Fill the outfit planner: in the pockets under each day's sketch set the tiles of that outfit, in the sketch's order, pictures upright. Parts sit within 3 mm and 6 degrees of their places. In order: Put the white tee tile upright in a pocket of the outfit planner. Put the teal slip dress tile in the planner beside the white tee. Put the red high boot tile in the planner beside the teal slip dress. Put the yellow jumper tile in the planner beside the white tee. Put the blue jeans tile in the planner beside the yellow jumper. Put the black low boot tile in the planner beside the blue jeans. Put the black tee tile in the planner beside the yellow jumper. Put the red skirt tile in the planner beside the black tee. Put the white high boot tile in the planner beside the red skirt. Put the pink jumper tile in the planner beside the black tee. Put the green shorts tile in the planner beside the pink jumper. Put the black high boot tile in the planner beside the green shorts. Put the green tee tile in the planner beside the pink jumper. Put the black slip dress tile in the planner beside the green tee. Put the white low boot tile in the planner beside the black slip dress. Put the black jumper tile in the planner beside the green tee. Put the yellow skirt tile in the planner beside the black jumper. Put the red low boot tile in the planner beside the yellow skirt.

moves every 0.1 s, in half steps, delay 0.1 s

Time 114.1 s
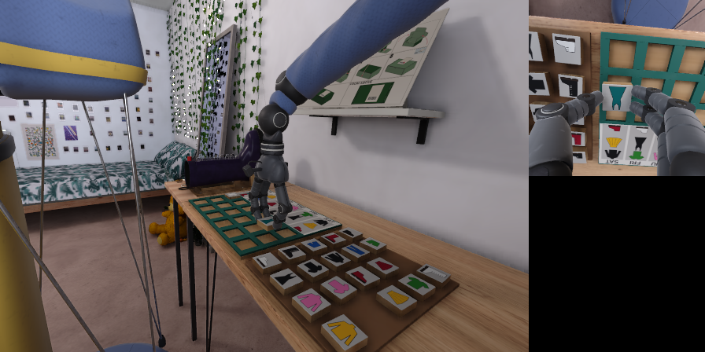C514 R502568408500600500445500584044t500466676i515533677m485533678e569437337

R438498589500502500500e502524632
R440498589e494522628
R438496591e488522625
R440496591e482520619
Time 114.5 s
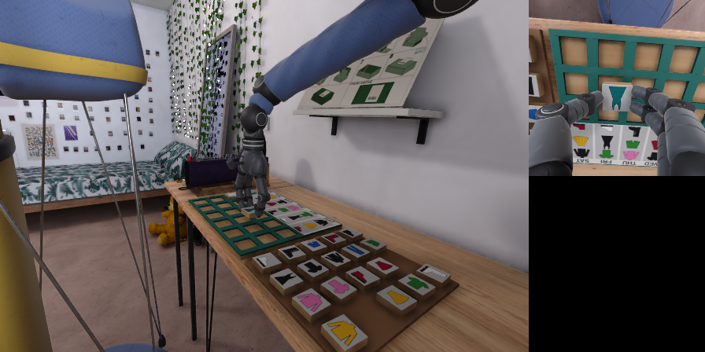C514 R489568428500600500446500584044t500466676i515533677m485533678e568443367

R440498589e475518615
R440496589e471514611
R438496591502502500500e467516606
R438498591e463516602
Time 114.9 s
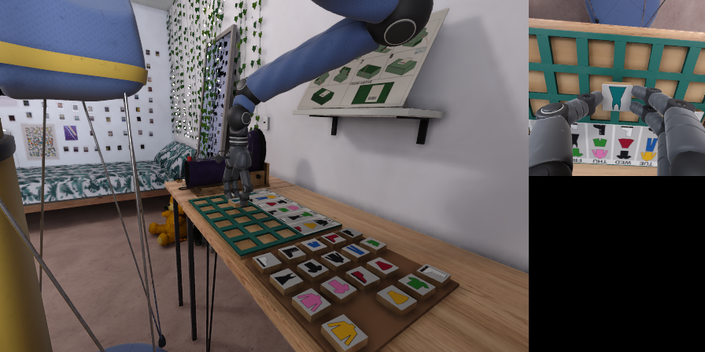C514 R477568448500600500447500585044t500466676i515533677m485533678e562446394

R438498589e459492612
R440496589e456472618
R440496591e453482604
R444502585500502500500e452502584
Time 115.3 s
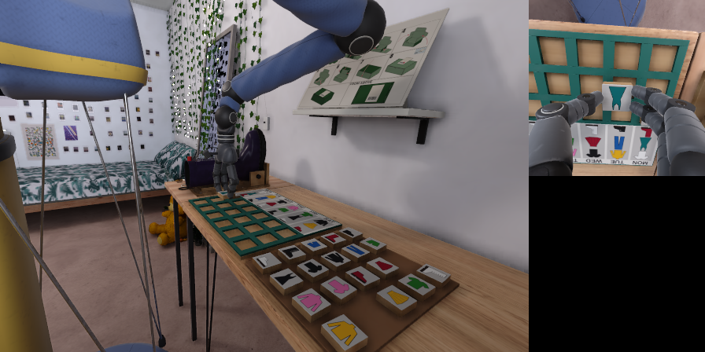C514 R464568468500600500447500585044t500466676i515533677m485533678e551444420

R450506576
R461514558
R470520541
R483522523
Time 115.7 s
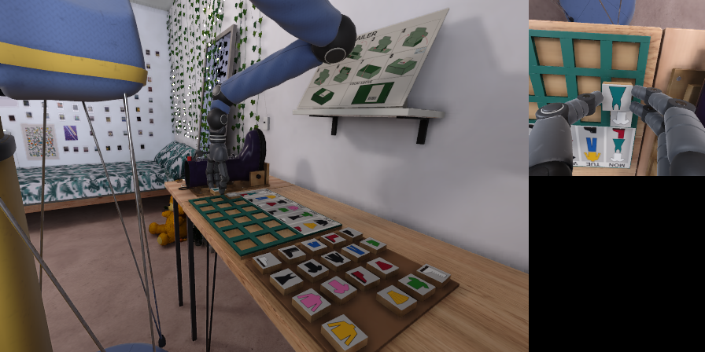C514 R455571481500600499448501585044t500466676i515533678m485533678e542447432

R494520506
hold
R498502498
hold
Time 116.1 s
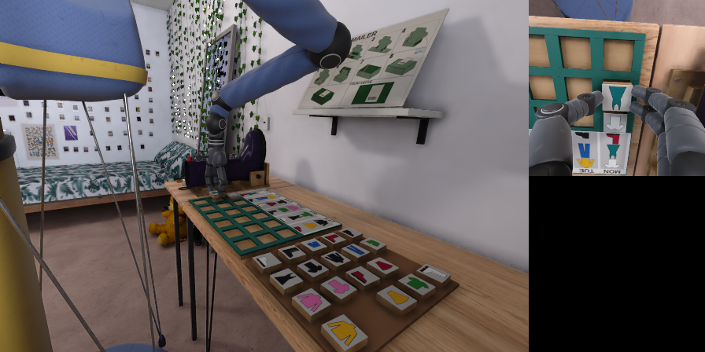C514 R455574482500600500448500585044t500466676i515533678m485533678e541449433

hold
R496502498
R498506498
R498508498
R498508500
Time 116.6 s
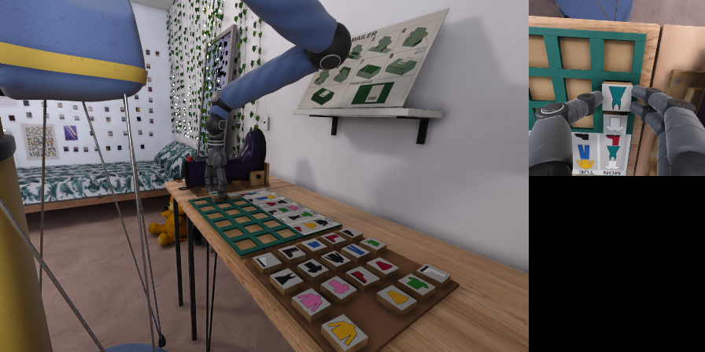C514 R455575482500600500448500585044t500466676i515533678m485533678e541450432

R498508500
R498508500
R498506500500502500500
R498502500
